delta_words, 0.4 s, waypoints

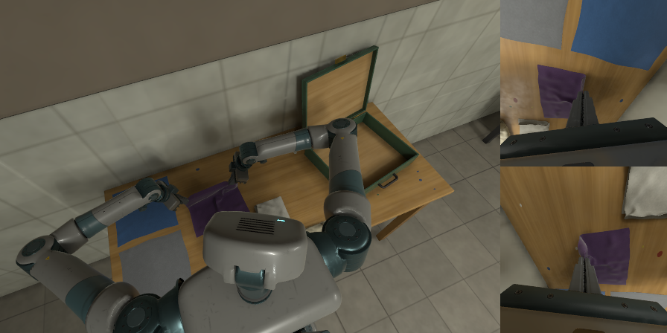R -127 1053 595, -36 93 5, 9 9 -99, 3. L -330 1054 503, 24 93 28, -69 -4 72, 3. Base. Camera 1168, -3 84 54, 100 4 0

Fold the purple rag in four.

R right 21 down 16 near 43 tipaway 16 cw 1 tipleft 3 open 1 L right 26 down 15 near 48 tipaway 13 ccw 4 tipleft 8 open 1 B500500500
